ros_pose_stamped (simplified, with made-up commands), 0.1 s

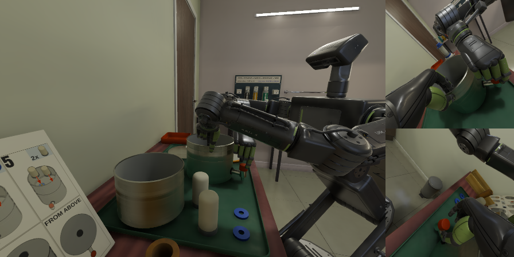R 402 -22 89, 8 -3 -100, 24 97 -1, 26, tips 14 18 125, 15 75 125, 6 43 74, -10 41 66, -21 40 59. L 533 -38 150, -8 -24 -97, 32 91 -25, 0, tips 15 -40 123, 23 -52 125, 6 -54 123, -10 -43 56, -22 -42 51. Base. Camera 766 503 359, -28 -93 -23, -96 28 1
right_pose: {position: {x: 0.4025, y: -0.0218, z: 0.0891}, orientation: {x: 0.121, y: 0.992, z: -0.009, w: 0.043}}
right_gripper: {position: 0.0265}
right_thumb: {thumb_x: 0.0144, thumb_y: 0.0179, thumb_z: 0.1245}
right_index: {index_x: 0.0153, index_y: 0.0754, index_z: 0.1253}
right_middle: {middle_x: 0.0064, middle_y: 0.0434, middle_z: 0.0740}
right_ring: {ring_x: -0.0099, ring_y: 0.0406, ring_z: 0.0655}
right_little: {little_x: -0.0211, little_y: 0.0396, little_z: 0.0590}
left_pose: {position: {x: 0.5330, y: -0.0384, z: 0.1502}, orientation: {x: -0.167, y: -0.978, z: 0.127, w: 0.021}}
left_gripper: {position: 0.0000}
left_thumb: {thumb_x: 0.0152, thumb_y: -0.0405, thumb_z: 0.1226}
left_index: {index_x: 0.0234, index_y: -0.0524, index_z: 0.1246}
left_middle: {middle_x: 0.0065, middle_y: -0.0538, middle_z: 0.1226}
left_ring: {ring_x: -0.0104, ring_y: -0.0425, ring_z: 0.0556}
left_little: {little_x: -0.0220, little_y: -0.0421, little_z: 0.0509}
base: {forward: 0.0000, left: 0.0000, turn_left: 0.000}

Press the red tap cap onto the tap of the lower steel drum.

right_pose: {position: {x: 0.4022, y: -0.0213, z: 0.0944}, orientation: {x: 0.121, y: 0.992, z: -0.005, w: 0.021}}
right_gripper: {position: 0.0269}
right_thumb: {thumb_x: 0.0145, thumb_y: 0.0180, thumb_z: 0.1245}
right_index: {index_x: 0.0161, index_y: 0.0755, index_z: 0.1249}
right_middle: {middle_x: 0.0064, middle_y: 0.0434, middle_z: 0.0742}
right_ring: {ring_x: -0.0099, ring_y: 0.0406, ring_z: 0.0652}
right_little: {little_x: -0.0211, little_y: 0.0396, little_z: 0.0587}
left_pose: {position: {x: 0.5326, y: -0.0382, z: 0.1487}, orientation: {x: -0.168, y: -0.977, z: 0.127, w: 0.022}}
left_gripper: {position: 0.0001}
left_thumb: {thumb_x: 0.0203, thumb_y: -0.0740, thumb_z: 0.1043}
left_index: {index_x: 0.0178, index_y: -0.0300, index_z: 0.1119}
left_middle: {middle_x: 0.0045, middle_y: -0.0372, middle_z: 0.1119}
left_ring: {ring_x: -0.0106, ring_y: -0.0428, ring_z: 0.0553}
left_little: {little_x: -0.0216, little_y: -0.0421, little_z: 0.0509}
base: {forward: 0.0000, left: -0.0001, turn_left: 0.000}
